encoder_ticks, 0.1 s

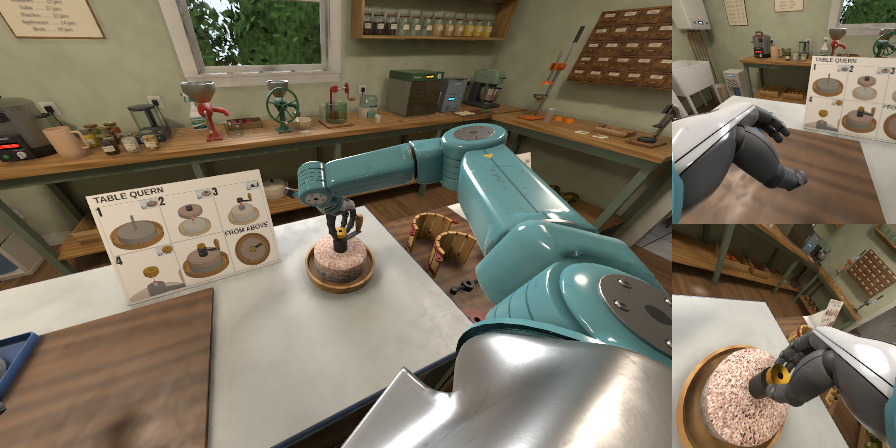R joints 105 57 -111 106 64 -100 131, 474 -398 148, 0 0 -100, 13 -99 0, 28, tips 16 25 124, 24 67 125, 6 68 125. L joints 74 73 -76 122 -126 42 -90, 505 221 199, 16 -62 -77, -97 -25 0, 58, tips 15 -10 125, 24 -83 126, 6 -83 125. Torso joints 349. Base. Head -42 38. Camera 119 -58 557, 58 -53 -62, -67 -74 0
3243,2696,786,3251,2772,906,3538,28,16,25,124,24,67,125,6,68,125,2895,2873,1184,3441,610,2522,1028,58,15,-10,125,24,-83,126,6,-83,125,349,0,0,2048,1566,2480

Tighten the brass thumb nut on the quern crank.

3234,2607,789,3093,2927,814,3756,13,16,42,120,22,57,123,6,60,122,2899,2875,1186,3444,616,2527,1027,58,15,-10,125,24,-84,126,6,-83,126,345,0,0,2048,1568,2480
